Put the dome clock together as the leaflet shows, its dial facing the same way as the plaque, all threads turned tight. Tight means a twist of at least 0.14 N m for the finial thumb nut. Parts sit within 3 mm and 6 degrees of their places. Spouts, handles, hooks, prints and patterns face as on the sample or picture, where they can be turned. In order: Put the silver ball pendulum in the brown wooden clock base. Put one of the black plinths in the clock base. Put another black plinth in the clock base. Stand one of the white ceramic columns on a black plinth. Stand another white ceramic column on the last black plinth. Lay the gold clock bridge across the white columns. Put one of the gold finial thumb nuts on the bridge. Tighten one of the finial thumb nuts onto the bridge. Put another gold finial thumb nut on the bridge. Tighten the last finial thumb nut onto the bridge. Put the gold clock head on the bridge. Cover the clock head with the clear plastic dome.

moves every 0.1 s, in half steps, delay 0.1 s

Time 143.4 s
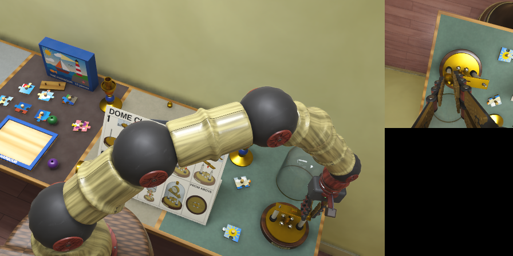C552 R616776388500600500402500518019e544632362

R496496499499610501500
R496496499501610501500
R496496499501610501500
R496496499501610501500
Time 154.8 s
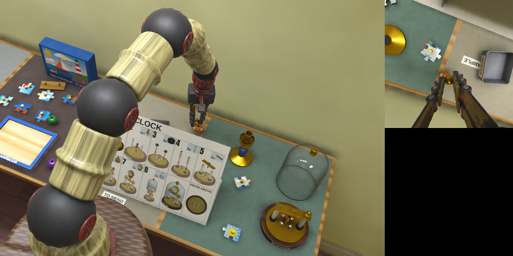C552 R530787481500600504400500492020e498636418

R565472412497462500500
R563472411499462499500
R563472411499464499500
R563474411497464497500
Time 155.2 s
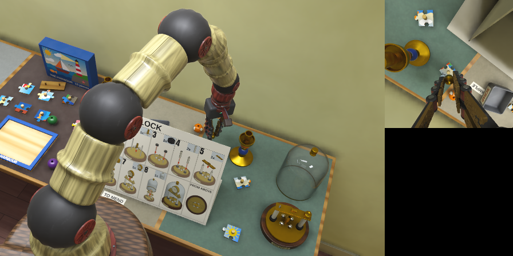C552 R544782463499600503407500464020e507628407

R562474412496462499500
R563474413497462497500
R565474412499462499500
R563474411499462499500
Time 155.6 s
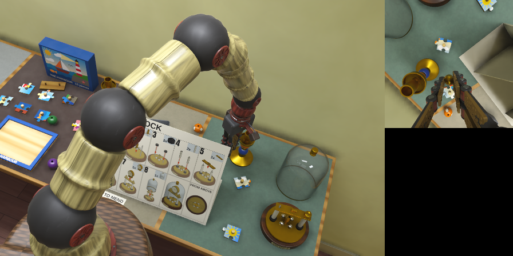C552 R558777444499600502420500440020e515623396

R563474411499462499500
R565474412497462497500
R563474411497462497500
R563474411497464497500
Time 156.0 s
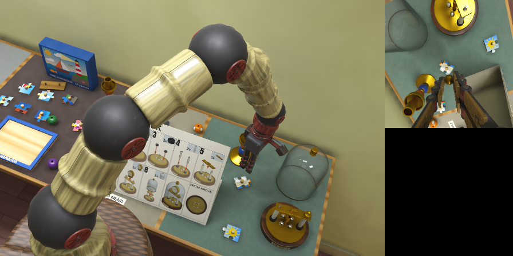C552 R572772426499600501439500420020e522619385

R563476411499464499500
R562482409499462499500
R556490412499464499500
R546498419497468497500
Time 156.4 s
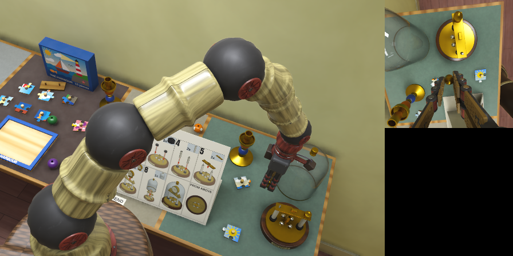C552 R586768407499600501463500407020e528617373

R531510443497478497500
R515518467499488499500
R504514487
hold
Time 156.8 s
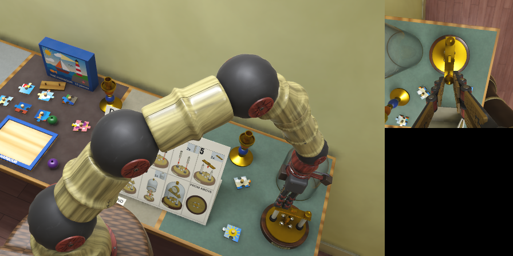C552 R594770394500600500480500402020e533619367

hold
hold
hold
hold
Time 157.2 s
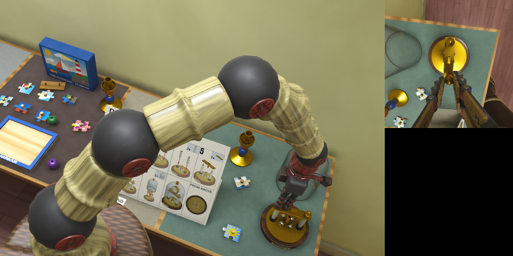C552 R594771394500600499480499402020e533619367

R497498500500498500500
hold
Re510496507
hold
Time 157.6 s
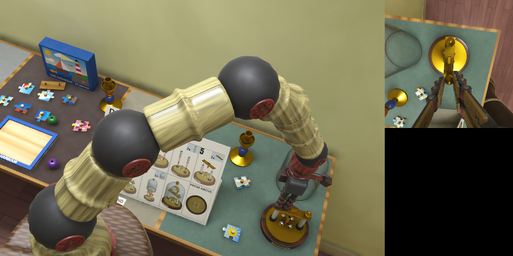C552 R594772394500600499481499402020e533619367

hold
hold
R496502499
R496506501
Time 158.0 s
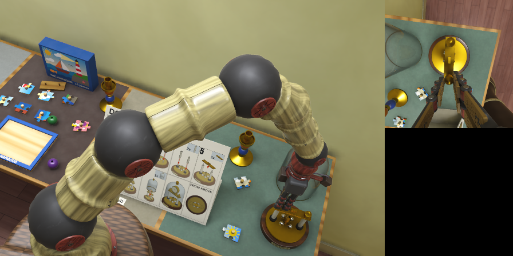C552 R594772394500600499481499402020e533619367

R496508501
R497506500
R497506497
R499506499
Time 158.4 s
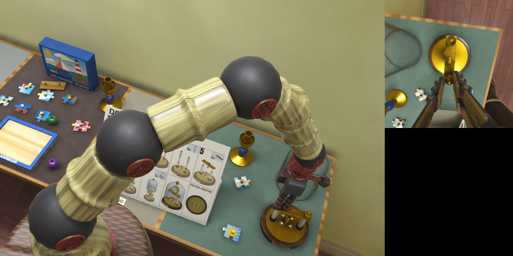C552 R594774394500600499481499402020e534620368

R499506499
R499504499
R499500499
hold
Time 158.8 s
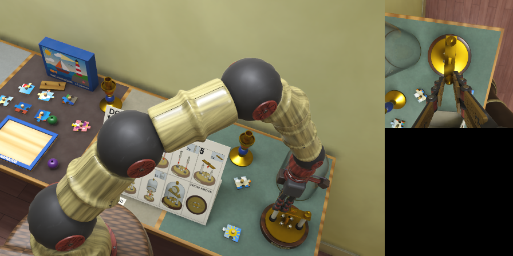C552 R594775394500600499481499402020e535621368

hold
R497500497501516499500
R496498499501536499500
R496498499500568500500
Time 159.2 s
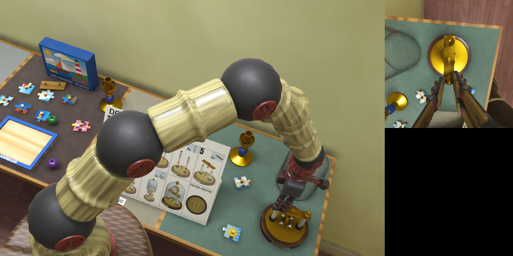C552 R594775394500600500473500404019e535622368

R496498499500596500500
R494498497501610499500
R494498497503612500500
R494498497503612500500
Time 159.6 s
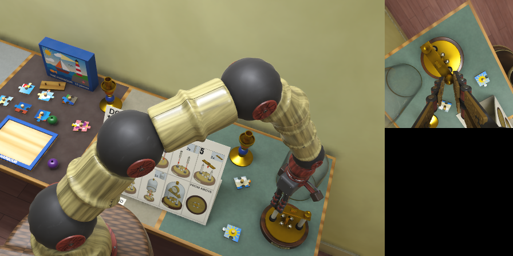C552 R594775394501600499418500443019e534621368

R494498497500612500500
R494498497500612500500
R494498497501612499500
R494498497503612500500
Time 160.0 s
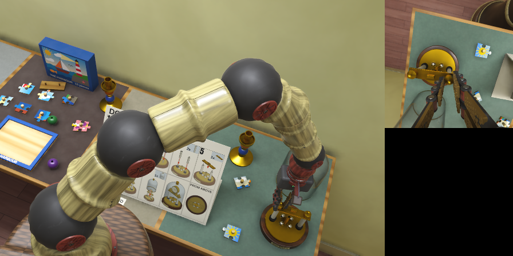C552 R594775394500600499402500520019e535621368

R493498499503612500500
R493498499500612500500
R493498499501612501500
R493498499501612501500
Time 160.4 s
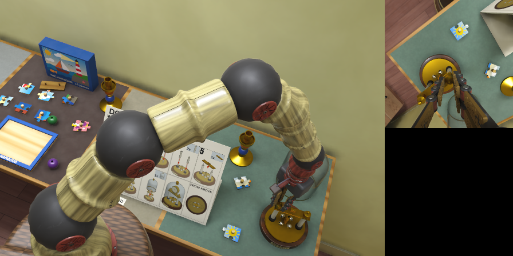C552 R594775394501600499447501585019e534621368

R493498499501612501500
R494498500501612501500
R496498499501612501500
R494498500503612500500
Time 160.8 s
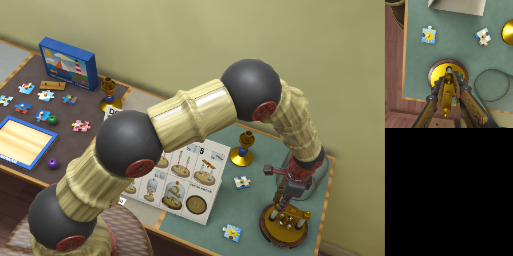C552 R594775394500600499526501597019e534622368

R494498500501612499500
R497498500501612499500
R497498500503614500500
R497498500503614500500
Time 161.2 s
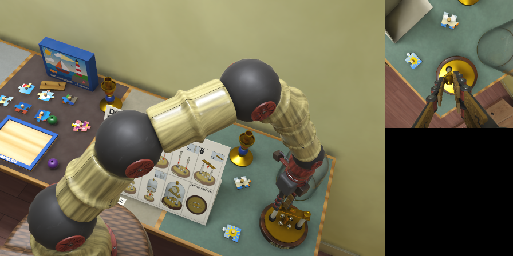C552 R593775394500600499588501547019e534622368

R497498500501612499500
R497498500501612499500
R499498501501612499500
R500498500501612499500
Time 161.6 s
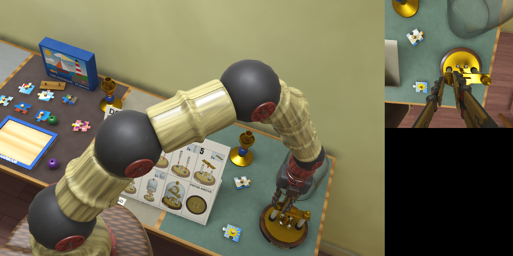C552 R593776394499600499595500468019e534622368

R500500500501604499510
R500500500500568497509
hold
hold
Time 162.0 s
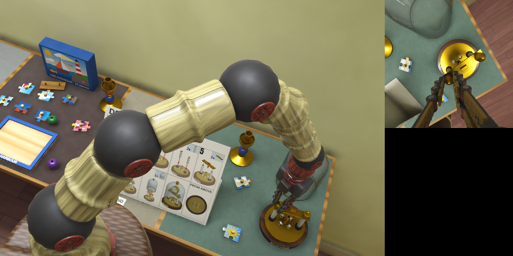C552 R593776394500600499560500420020e534622368

hold
hold
hold
hold
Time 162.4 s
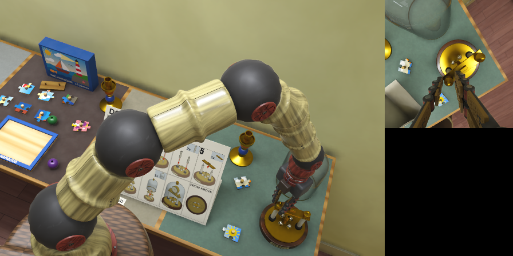C552 R594776394500600499560499420029e534622368

hold
hold
R497496497500458500500
R497496497500414500500
R497494497500396500500
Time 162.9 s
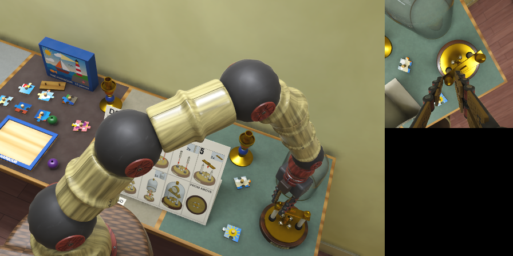C552 R593776394500600499569499427029e534622368

R499494499500396500500
R499496499500394500500
R499496499500394500500
R499496499500394500500
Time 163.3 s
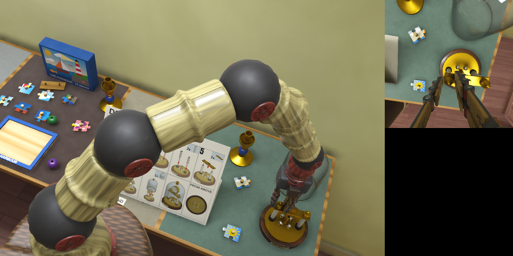C552 R593776394500600500600500495029e534622368

R499496499500394500500
R496496499500394500500
R496496499500396500500
R499496499499396499500
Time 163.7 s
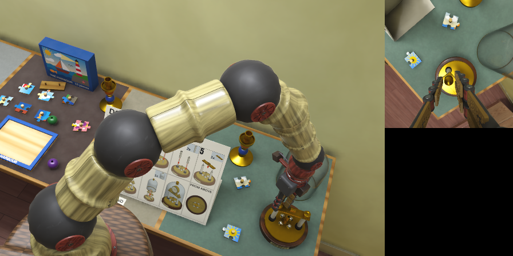C552 R593776394500600500574500567029e534622367

R499496499499394499500
R499496499500394500500
R497496497499394501500
R497496497500394500500
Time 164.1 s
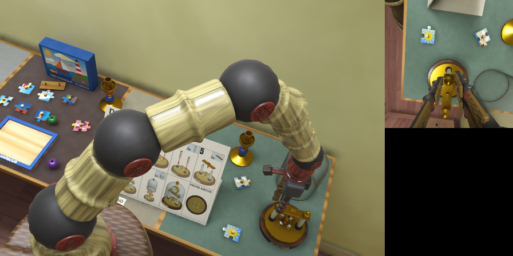C552 R593776394500600500506500600029e534622368

R499496499500394500500
R499496499500396500500
R499496499499396499500
R496496499499394499500
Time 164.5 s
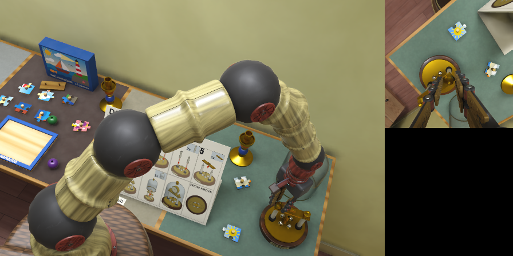C552 R594776394500600500435500576029e534622367

R496494499500394500500
R497496497500394500500
R499496499500394500500
R499496499500394500500
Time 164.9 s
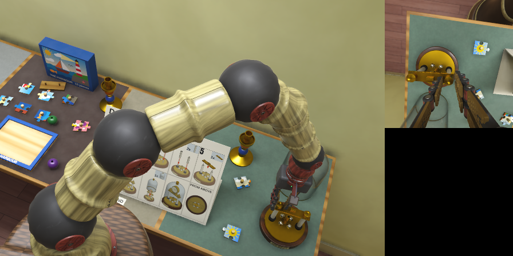C552 R593776394500600500400500508029e534622367

R499496499500396500500
R497496497499396499500
R496496499499402499500
R496496499500436500500
